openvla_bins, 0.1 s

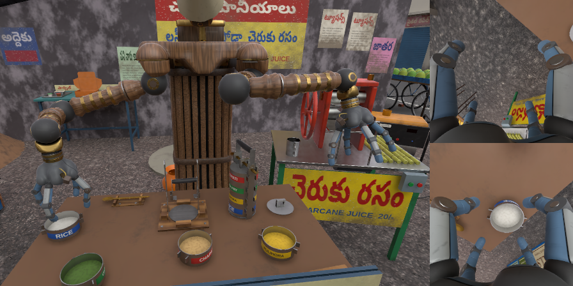R -544 222 909, 0 93 37, -100 1 -2, 129, tips 0 -75 179, 74 0 178, 0 74 178, -74 0 178. L 542 43 921, 24 97 4, -97 24 9, 195, tips 0 110 179, 110 0 179, 0 -110 179, -110 0 179. Base. Camera 680, 0 -93 -37

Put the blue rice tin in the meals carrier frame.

122 134 132 128 128 128 168 128 128 128 128 128 128 128 128 128 128 128 128 128 128 128 128 128 128 255 128 128 128 128 128 128 128 128 128 128 128 128 128 128 128
